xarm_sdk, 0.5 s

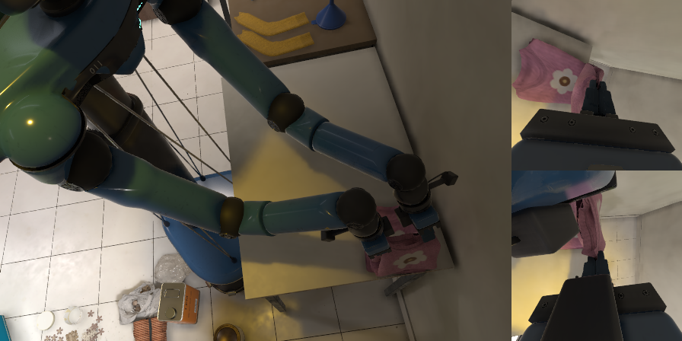R 666 -110 200, 34 -1 -94, 54 -81 21, 5. L 760 -44 201, 44 -20 -88, 50 -75 42, 5. Base. Camera 587 -365 1108, -27 35 -89, 93 35 -14
right.set_servo_cartesian([666.3, -110.2, 200.3, 167.4, -15.8, 37.3])
right.set_gripper_position(41)
left.set_servo_cartesian([760.3, -44.1, 201.1, 154.1, -13.4, 40.2])
left.set_gripper_position(44)
base.move(0.0, 0.0, 0.0)

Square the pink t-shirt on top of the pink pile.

right.set_servo_cartesian([664.9, -104.5, 189.7, 167.4, -15.8, 37.3])
right.set_gripper_position(0)
left.set_servo_cartesian([759.4, -39.0, 189.8, 154.1, -13.3, 40.5])
left.set_gripper_position(0)
